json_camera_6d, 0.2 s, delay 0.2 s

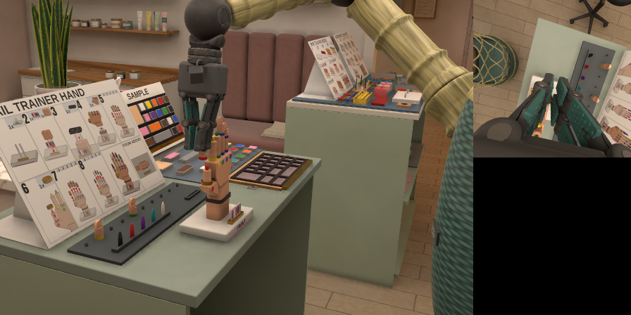R -74 -32 981, -9 99 15, -92 -14 38, 8. Camera 481, 2 -95 -30
{"arm": {"position": [-0.074, -0.032, 0.981], "rotation": [-0.392, 0.100, -0.915, -0.916, -0.138, 0.377], "gripper": 0.008}}

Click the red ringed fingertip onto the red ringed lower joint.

{"arm": {"position": [-0.066, -0.027, 0.993], "rotation": [-0.374, 0.099, -0.922, -0.922, -0.144, 0.359], "gripper": 0.000}}
